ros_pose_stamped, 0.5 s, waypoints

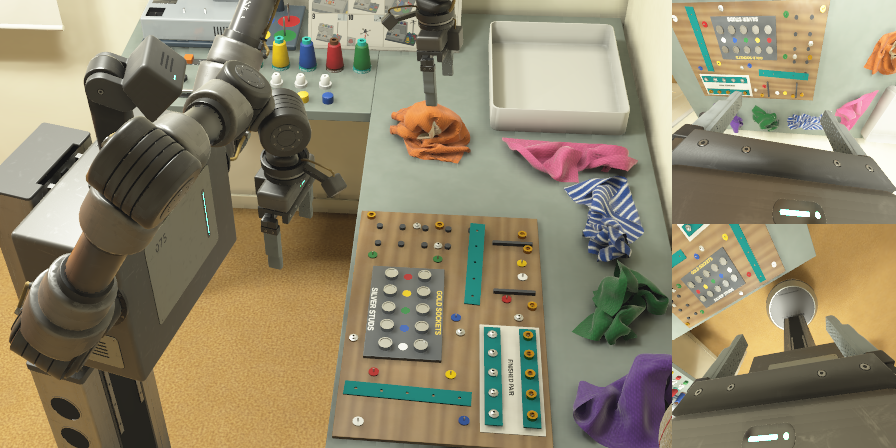R 317 13 456, 0 0 -100, 0 -100 0, 110. L 408 519 427, 12 -7 -99, -2 100 -7, 110. Base. Camera 790 -994 1452, -28 70 -66, 94 35 -3
right_pose: {position: {x: 0.3165, y: 0.0127, z: 0.4560}, orientation: {x: -1.000, y: 0.001, z: 0.000, w: 0.000}}
right_gripper: {position: 0.1100}
left_pose: {position: {x: 0.4080, y: 0.5191, z: 0.4271}, orientation: {x: -0.010, y: 0.998, z: -0.034, w: 0.059}}
left_gripper: {position: 0.1100}
base: {forward: 0.0000, left: 0.0000, turn_left: 0.000}

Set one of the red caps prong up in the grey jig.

right_pose: {position: {x: 0.3162, y: 0.0133, z: 0.4562}, orientation: {x: -1.000, y: 0.001, z: 0.000, w: 0.000}}
left_pose: {position: {x: 0.3752, y: 0.5878, z: 0.4046}, orientation: {x: -0.008, y: 0.985, z: -0.094, w: 0.143}}
base: {forward: 0.0001, left: 0.0000, turn_left: 0.000}
